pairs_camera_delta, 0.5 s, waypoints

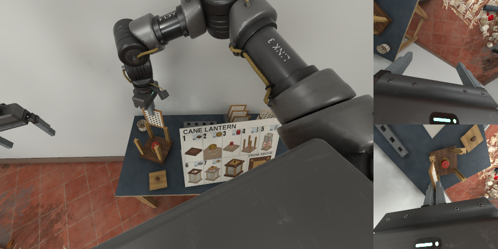R -146 -54 599, 0 59 81, -32 76 -56, 3. L -508 43 464, 0 59 81, -92 31 -22, 110. Base. Camera 712, 0 -59 -81

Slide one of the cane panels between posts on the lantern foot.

R: position x=-1 y=+41 z=+57 grip=-3 | L: position x=+0 y=+0 z=+0 | base forward=+0 left=+0 turn_left=+0.0
